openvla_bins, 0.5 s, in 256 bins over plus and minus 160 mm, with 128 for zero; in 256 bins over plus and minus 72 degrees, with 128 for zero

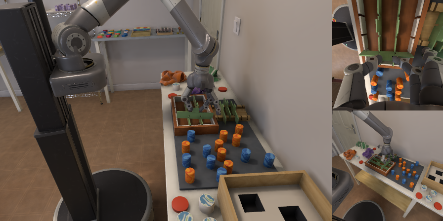R 138 -14 992, -5 84 54, 100 2 5, 25, tips 0 -26 175, 30 99 175, 0 22 178, -30 95 176. Camera 1453, -4 -85 -53

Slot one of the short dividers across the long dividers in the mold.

125 144 138 128 133 121 17 128 128 128 128 128 128 128 128 128 128 128 128
